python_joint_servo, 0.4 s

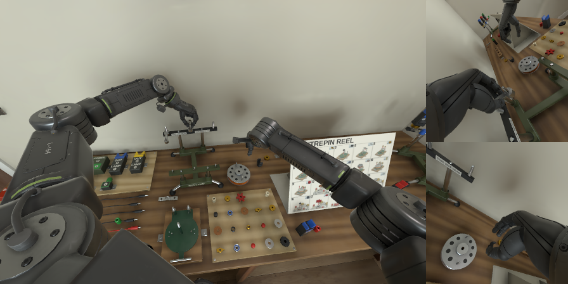R joints 76 0 -83 71 44 -66 55, 587 137 1013, 2 2 -100, 93 37 3, 30, tips 13 18 104, 20 61 105, 5 61 105, -8 34 55, -18 32 50. L joints 83 68 -85 74 117 -62 -52, 560 405 1056, 0 -2 -100, -65 76 -1, 5, tips 12 -31 104, 19 -48 105, 4 -49 104, -9 -36 47, -18 -35 43. Torso joints 800. Base. Head 30 43. Camera 127 44 1475, 63 36 -69, 49 -87 0
right.servo_j([1.323, -0.003, -1.452, 1.238, 0.772, -1.159, 0.954])
right.gripper.move(0.030)
right.move_thumb(0.013, 0.018, 0.104)
right.move_index(0.020, 0.061, 0.105)
right.move_middle(0.005, 0.061, 0.105)
right.move_ring(-0.008, 0.034, 0.055)
right.move_little(-0.018, 0.032, 0.050)
left.servo_j([1.452, 1.193, -1.489, 1.285, 2.045, -1.084, -0.903])
left.gripper.move(0.005)
left.move_thumb(0.012, -0.031, 0.104)
left.move_index(0.019, -0.048, 0.105)
left.move_middle(0.004, -0.049, 0.104)
left.move_ring(-0.009, -0.036, 0.047)
left.move_little(-0.018, -0.035, 0.043)
torso.move(0.800)
base.move(0.000, 0.000, 0.000)
head.move(0.517, 0.752)

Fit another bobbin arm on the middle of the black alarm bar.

right.gripper.move(0.031)
left.servo_j([1.419, 1.193, -1.483, 1.271, 2.079, -1.055, -0.908])
left.gripper.move(0.000)
left.move_thumb(0.014, -0.046, 0.098)
left.move_index(0.018, -0.038, 0.101)
left.move_middle(0.005, -0.043, 0.102)
left.move_ring(-0.009, -0.035, 0.047)
